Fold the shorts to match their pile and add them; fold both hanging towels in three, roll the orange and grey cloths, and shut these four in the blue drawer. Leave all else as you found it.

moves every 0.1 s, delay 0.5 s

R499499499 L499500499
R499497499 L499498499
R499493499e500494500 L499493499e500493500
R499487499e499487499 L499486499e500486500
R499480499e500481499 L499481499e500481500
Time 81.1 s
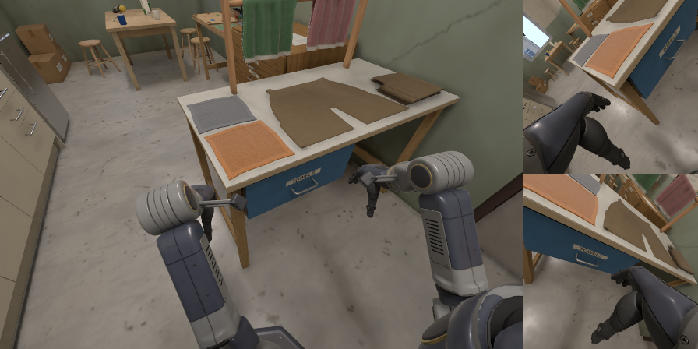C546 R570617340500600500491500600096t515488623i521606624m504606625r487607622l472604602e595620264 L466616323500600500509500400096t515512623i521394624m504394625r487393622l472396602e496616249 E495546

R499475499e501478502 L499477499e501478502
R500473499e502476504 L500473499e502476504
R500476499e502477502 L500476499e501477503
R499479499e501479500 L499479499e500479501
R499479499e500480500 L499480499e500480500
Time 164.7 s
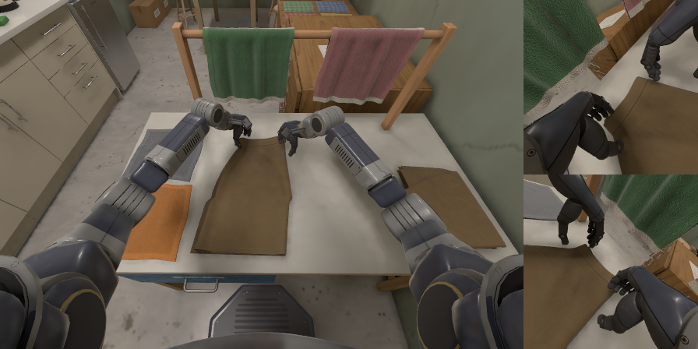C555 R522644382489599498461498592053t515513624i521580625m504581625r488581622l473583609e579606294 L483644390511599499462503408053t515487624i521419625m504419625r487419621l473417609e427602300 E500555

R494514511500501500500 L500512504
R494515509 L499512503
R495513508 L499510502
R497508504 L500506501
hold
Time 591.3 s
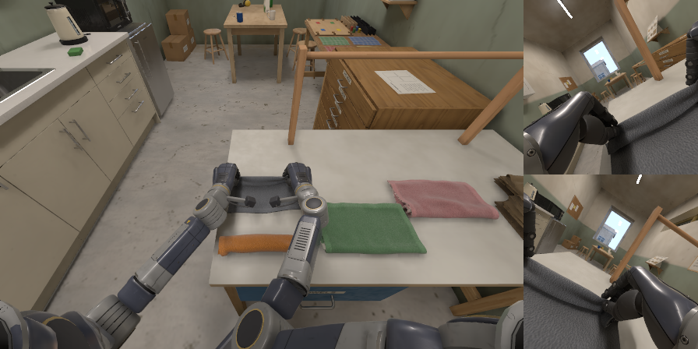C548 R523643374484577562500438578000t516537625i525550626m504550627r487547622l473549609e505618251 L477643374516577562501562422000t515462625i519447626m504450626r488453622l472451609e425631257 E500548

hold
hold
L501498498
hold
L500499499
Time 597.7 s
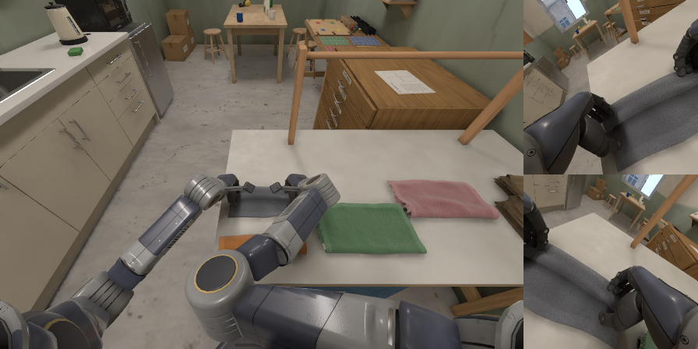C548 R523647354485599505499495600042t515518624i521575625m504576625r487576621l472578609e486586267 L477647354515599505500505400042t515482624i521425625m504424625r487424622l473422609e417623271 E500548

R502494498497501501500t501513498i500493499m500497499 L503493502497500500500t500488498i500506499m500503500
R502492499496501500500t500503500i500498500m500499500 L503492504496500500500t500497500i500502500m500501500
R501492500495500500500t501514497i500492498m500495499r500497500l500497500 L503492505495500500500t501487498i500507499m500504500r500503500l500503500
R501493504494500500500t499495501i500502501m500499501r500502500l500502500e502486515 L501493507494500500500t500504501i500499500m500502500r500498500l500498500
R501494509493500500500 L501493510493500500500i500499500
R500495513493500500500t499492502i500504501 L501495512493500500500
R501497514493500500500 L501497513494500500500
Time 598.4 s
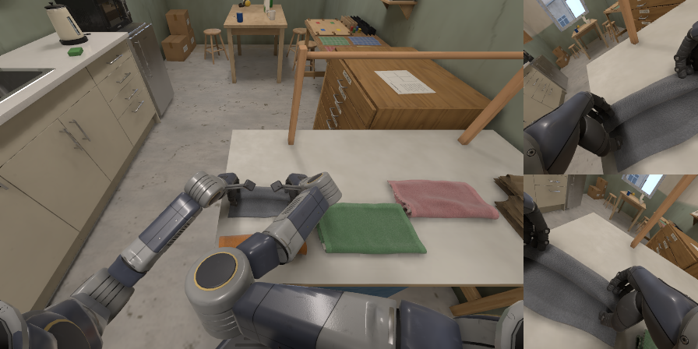C548 R524646354484599502500498600033t516524623i521572625m504574625r487571621l472573609e486583269 L478645355516599502500502400033t515476624i521428625m504426625r487429622l473427609e417621275 E500548

R501499512495500500500 L500499512495500500500
R501500511496500500500 L500500511496500500500
R501501510497500500500 L500501510496500500500e502489513
R501502510497500500500 L501502510497500500500
R501503509497500500500 L501502508498500500500
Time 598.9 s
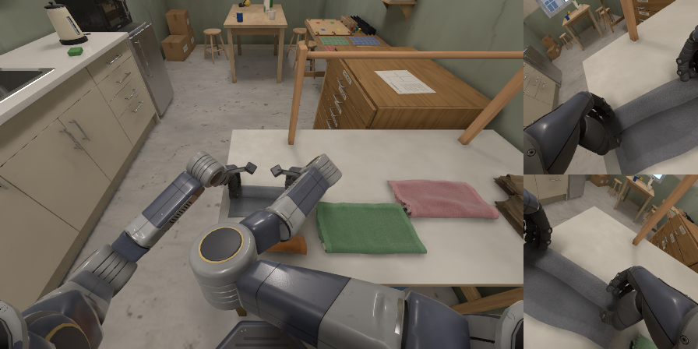C548 R524643358484598490500510600036t515522624i521572625m504573625r487573621l472575609e489577278 L478642360516598490500490400034t515478624i521428625m504428625r487427622l473426609e418614285 E500548

R500503507 L501502506498500500500
R500502503 L500501504
R500500500500500500500
hold
hold
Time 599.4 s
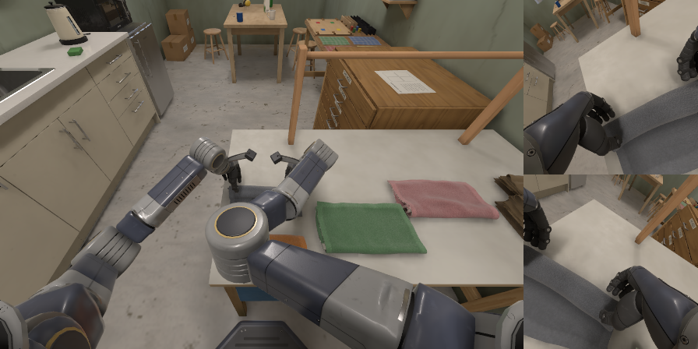C548 R524643364484597483500518598037t515521625i521572625m504573625r487573621l472575609e493577284 L478643365516597483500482402035t515478624i521428625m504428625r487427622l473426609e420609291 E500548

hold
hold
L501500499
hold
L501500499
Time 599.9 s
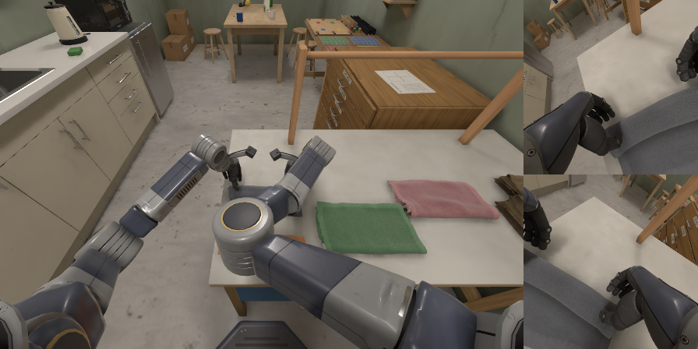C548 R524644365484597481500519598037t515521625i521572625m504573625r487573621l472575609e494577285 L478644367516597481500481402035t515478624i521428625m504428625r487427622l473426609e420609292 E500548

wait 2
R501502499 L500502499
R501505500 L500505500
R501507500e504499506 L500507500
R501507500500500501500e504500505 L501507500
R501506501 L501506500
R500506500 L501505500
R500503499
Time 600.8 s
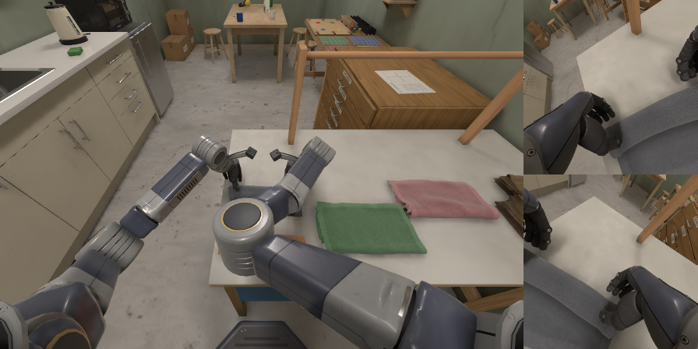C548 R524645365484597481500519598037t515521625i521572625m504573625r487573621l472575609e494578285 L478645367516597481500481402035t515478624i521428625m504428625r487427622l473426609e421609292 E500548

hold
R501500499
L500500499
hold
R500501499t500501500 L500501499
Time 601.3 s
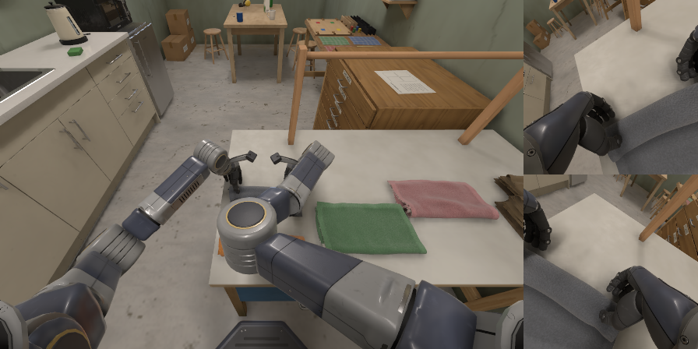C548 R524649366484597481500519598037t515521625i521572625m504573625r487573621l472575609e495578286 L478649368516597481500481402035t515478624i521428625m504428625r487427622l473426609e421610291 E500548

R500503498 L501501499
R500504498 L501502498
R500504498 L501502498
R500504498 L501503499
R500504498499499500500 L501503499t499501500
Lm500499501
R500504498499500500500 L501503498
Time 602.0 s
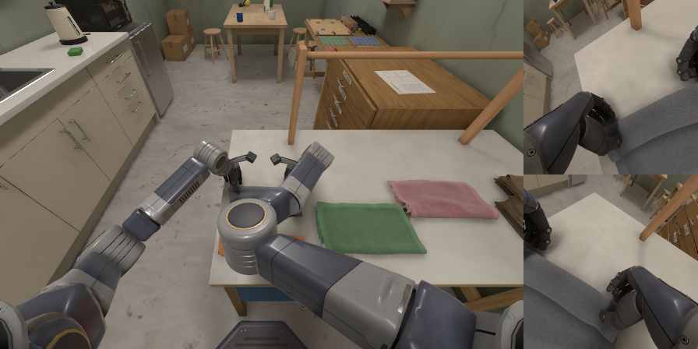C548 R524650366484597481500519598036t515521625i521572625m504573625r487573621l472575609e495579286 L478649368516597481500481402035t515478624i521428625m504428625r487427622l473426609e421610291 E500548

Rm500500501 Lm500498501
Rt501501499
hold
Rt501502499
Rt500504500i500496500m500497501r500497500l500495500 L501503498498500500500t500496500i500503500m500502501r500504500l500504500
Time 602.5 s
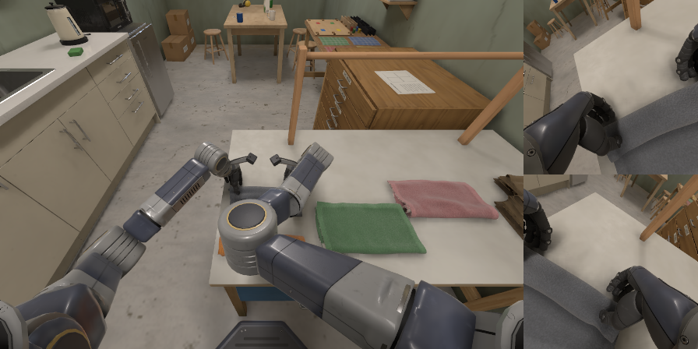C548 R524650366484597481499519598036t515521625i521572625m504572625r487573621l472575609e495579286 L478650368516597482500482402035t515479624i521428625m504429625r487427621l473426609e421611291 E500548

R500503498497500501500m500496501r500496500 L501503499496500500500t500495500i500504500m500503501l500505500
R500503498495500501500i500495500r500496500l500494500 L501503499495500500500t500495500m500504501r500505500l500505500
R500503499494500500500t500504500i500495500m500496500r500496500l500495500 L501503499494500500500t500495500i500504500m500504501r500505500l500505500
R500503499493500500500i500495500m500496500r500496500l500495500 L501503499493500500500t500495500i500504501m500504501r500504500l500505500
R500503499493500500500t500504500i500495500r500496501l500495500 L501503498493500500500t500495500i500504500m500503501r500504500l500505500
R501503499494500500500t500505500i500495500m500497501r500497501l500495500 L501503498494500500500t500494500i500505500m500503501r500504500l500505500
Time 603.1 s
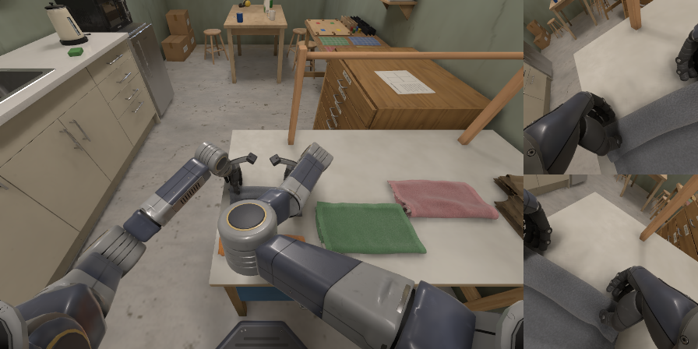C548 R524650366484597479499521598031t515522624i521569625m504568625r487570621l472571609e495579287 L478650368516597479500479402029t515476625i521431625m504432625r487431621l473429609e422610292 E500548

R501503499494500501500i500495500m500497501r500497501l500495500 L501503498494500500500t500494500i500506500m500504501r500504500l500505500
R501503499494500501500t500505500i500495500m500497501r500496500l500495500 L501503499494500500500t500493499r500504500l500505500
R500503499494500500500t500506500i500495500m500496501r500496500l501495500 L501503499493500500500t500492499i500505500m500504500r500504500l500505500
R500503499494500500500t500507500i500495500m500496501r500496500l501495500 L501503499493500500500t500492499i500506500m500504500r500504500l500505500
R501503499494500500500t500507500i500495500m500497501r500496500l500495500 L500503499494500500500t500495500i500506500m500504501r500504500l500505500
